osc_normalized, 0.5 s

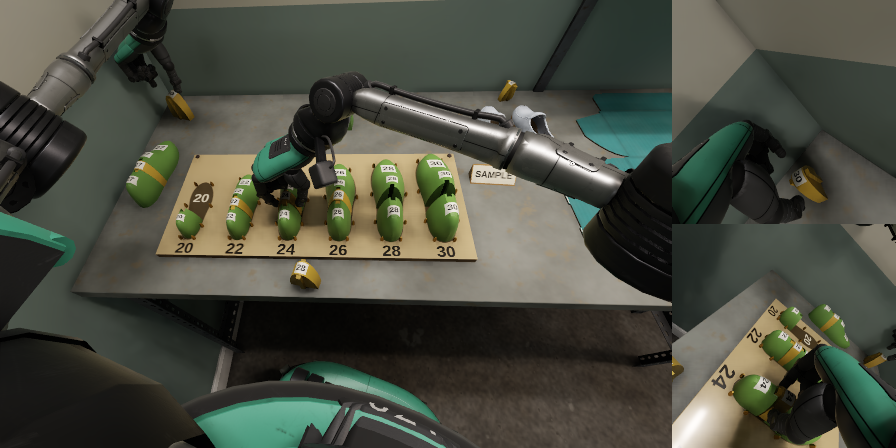R 382 233 43, 2 -1 -100, -31 95 -1, 16, tips 15 25 124, 15 67 125, 7 45 63, -10 43 56, -22 42 51. L 570 618 78, 2 1 -100, -2 -100 -1, 34, tips 15 -13 124, 15 -81 125, 6 -44 74, -10 -40 66, -21 -39 60. Base. Head 20 51. Camera 124 26 466, 48 22 -85, 34 -94 -4

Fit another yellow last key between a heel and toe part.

[-0.001, -0.001, -0.059, 0.000, 0.000, 0.000, 0.99, 0.000, 0.000, 0.000, 0.000, 0.000, 0.000, 0.000, 0.000, 0.000, 0.000, 0.000, 0.000, 0.000, 0.000, 0.000, 0.000, 0.000, 0.000, 0.000, 0.000, 0.000, 0.29, 0.000, 0.000, 0.000, 0.000, 0.000, 0.000, 0.000, 0.000, 0.000, 0.000, 0.000, 0.000, 0.000, 0.000, 0.000, 0.000, 0.000, 0.000, 0.000, 0.000]
